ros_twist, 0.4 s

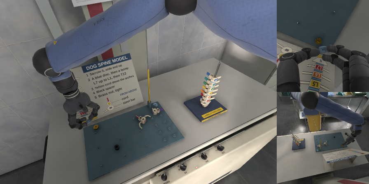R 763 273 76, 0 -1 -100, -29 96 -1, 11, tips 0 -21 159, 15 19 161, -15 8 159. Base. Camera 264 183 616, 69 -27 -67, -44 -89 -9

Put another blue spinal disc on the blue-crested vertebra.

twist: {linear: {x: -0.049, y: -0.178, z: 0.122}, angular: {x: 0.01, y: 0.01, z: -0.37}}
gripper: {position: 0.000}
thumb: {thumb_x: 0.000, thumb_y: 0.002, thumb_z: -0.001}
index: {index_x: 0.000, index_y: -0.003, index_z: 0.000}
middle: {middle_x: 0.000, middle_y: -0.003, middle_z: 0.000}
cmd_vel: {linear: {x: 0.000, y: 0.000}, angular: {z: 0.000}}
